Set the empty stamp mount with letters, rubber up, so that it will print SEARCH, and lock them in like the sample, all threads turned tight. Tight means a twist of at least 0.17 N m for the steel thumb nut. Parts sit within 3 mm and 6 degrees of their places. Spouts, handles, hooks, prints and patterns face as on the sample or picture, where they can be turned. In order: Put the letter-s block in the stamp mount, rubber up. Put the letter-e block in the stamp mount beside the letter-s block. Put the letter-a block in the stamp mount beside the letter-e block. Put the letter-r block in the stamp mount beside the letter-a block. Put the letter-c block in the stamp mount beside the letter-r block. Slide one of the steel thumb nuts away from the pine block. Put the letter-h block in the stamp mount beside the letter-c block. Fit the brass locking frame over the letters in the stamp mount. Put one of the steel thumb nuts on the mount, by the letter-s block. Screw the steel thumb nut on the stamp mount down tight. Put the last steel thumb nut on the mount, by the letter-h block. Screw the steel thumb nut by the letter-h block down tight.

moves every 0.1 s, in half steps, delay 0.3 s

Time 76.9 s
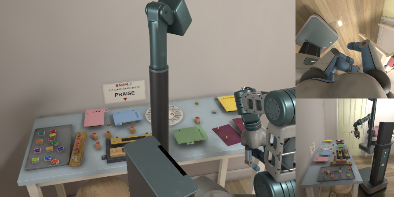C531 R598701459526594476550466420000t500523628i524500657m500483594r476500657e585605412

B522500568
B524501574
B526501580
B528502583
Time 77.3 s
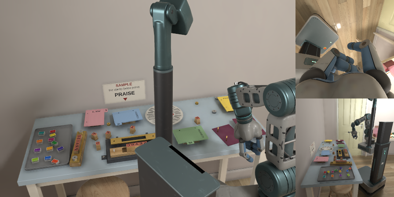C531 R594701473529594481561466429000t500523628i524500657m500483594r476500657e589605424

R498500500 B528502586
B529502587
B529502586
B528502585
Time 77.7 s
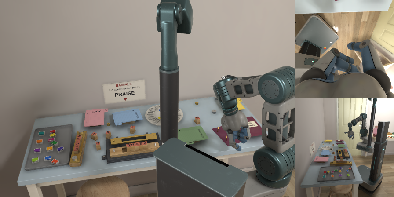C531 R584701493533594489578466447000t500523628i524500657m500483594r476500657e591605447

B527503583
B527502579
B525502573
B523502567
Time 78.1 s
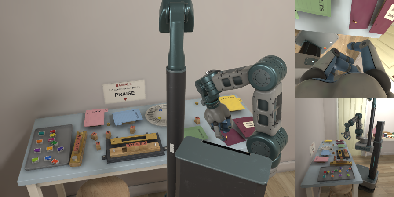C531 R571701508535594496587466465000t500523628i524500657m500483594r476500657e588605462

B521502561
B518502552
R502500500 B515502543
B512501534
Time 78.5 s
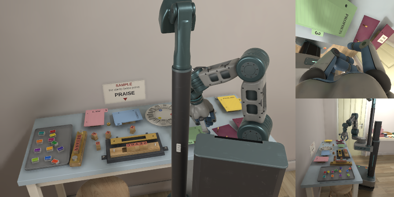C531 R554701520535594505593466486000t500523628i524500657m500483594r476500657e580605481

B509501524
R502500500 B506501515
hold
hold
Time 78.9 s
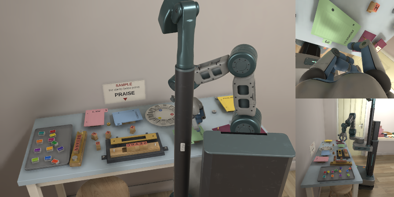C531 R545701524534594508594466496000t500523628i524500657m500483594r476500657e576605488

hold
hold
hold
R505500507500494500500 B500500500
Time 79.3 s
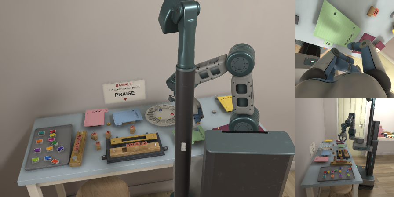C531 R544701525534594509594466498000t500523628i524500657m500483594r476500657e575605490

R510500519500486500500
R525500545498468502500
R537500570497450503500
R551500592497436503500
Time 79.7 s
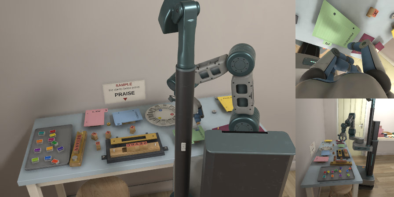C531 R545701526534594510594466500000t500523628i524500657m500483594r476500657e575605490

R556498605497426503500
R559498610495422503500
R559498610495422503500
R559500612498422502500
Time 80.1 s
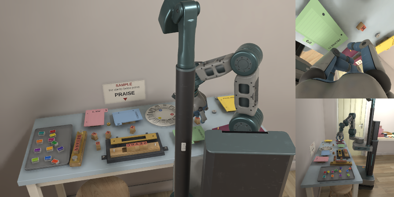C531 R553701542526595519588468536000t500523628i524500657m500483594r476500657e580605489

R559500612498420502500
R559498612496420501500
R561498612496422499500
R558500614496422499500
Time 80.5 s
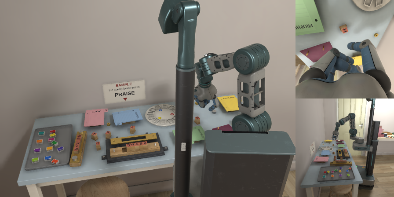C531 R565701565512596526554472579000t500523628i524500657m500483594r476500657e584606491

R558500614498422500500
R558500614498422498500
R558504614498422498500
R555518609499424496500e536584613
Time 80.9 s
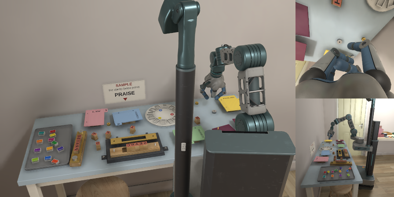C531 R578701592496597524495476597000t500523628i524500657m500483594r476500657e589612509

R553532600499430496500
R538544574501448496500
R524548549500468498500
R509536523502484500500
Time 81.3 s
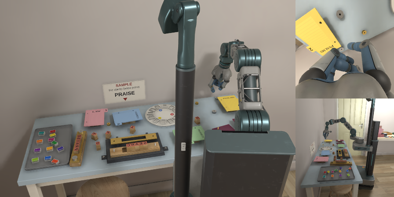C531 R588703612488598518450479584000t500523628i524500657m500483594r476500657e594623527

R504520509
R500506502
R498502500
R498500500500500498500
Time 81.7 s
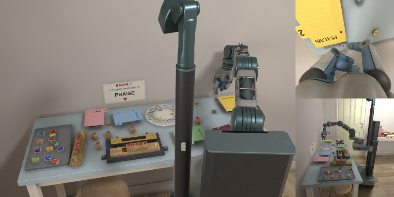C531 R593712620485598514433479571000t500523628i524500657m500483594r476500657e598638541

hold
hold
hold
R499500504
